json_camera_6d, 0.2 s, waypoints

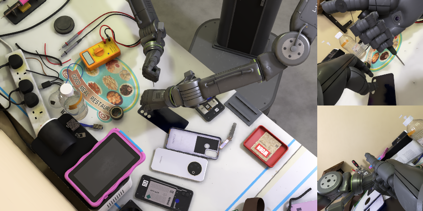R 19 -77 1391, 64 67 -38, -77 53 -36, 0, tips 59 78 67, 19 36 49, 5 34 43, -10 33 39, -23 30 41. L -28 -5 1461, -18 36 92, 97 19 12, 6, tips 13 -26 104, 13 -53 105, 6 -37 63, -8 -34 55, -18 -33 50. Base. Camera 1380, -3 -39 -92
{"right": {"position": [0.019, -0.077, 1.391], "rotation": [0.039, -0.527, -0.849, -0.767, 0.529, -0.363], "gripper": 0.000, "thumb": [0.059, 0.078, 0.067], "index": [0.019, 0.036, 0.049], "middle": [0.005, 0.034, 0.043], "ring": [-0.010, 0.033, 0.039], "little": [-0.023, 0.030, 0.041]}, "left": {"position": [-0.028, -0.005, 1.461], "rotation": [0.133, -0.914, 0.382, 0.975, 0.190, 0.116], "gripper": 0.006, "thumb": [0.013, -0.026, 0.104], "index": [0.013, -0.053, 0.105], "middle": [0.006, -0.037, 0.063], "ring": [-0.008, -0.034, 0.055], "little": [-0.018, -0.033, 0.050]}, "base": [0.000, 0.000, 0.000]}

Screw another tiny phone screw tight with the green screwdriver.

{"right": {"position": [0.019, -0.079, 1.385], "rotation": [0.040, -0.526, -0.849, -0.766, 0.530, -0.364], "gripper": 0.000, "thumb": [0.054, 0.081, 0.067], "index": [0.019, 0.037, 0.047], "middle": [0.005, 0.037, 0.044], "ring": [-0.010, 0.035, 0.039], "little": [-0.024, 0.031, 0.040]}, "left": {"position": [-0.028, -0.005, 1.461], "rotation": [0.133, -0.914, 0.382, 0.975, 0.190, 0.116], "gripper": 0.006, "thumb": [0.012, -0.026, 0.104], "index": [0.013, -0.053, 0.105], "middle": [0.005, -0.037, 0.063], "ring": [-0.008, -0.034, 0.055], "little": [-0.017, -0.033, 0.050]}, "base": [0.000, 0.000, 0.000]}
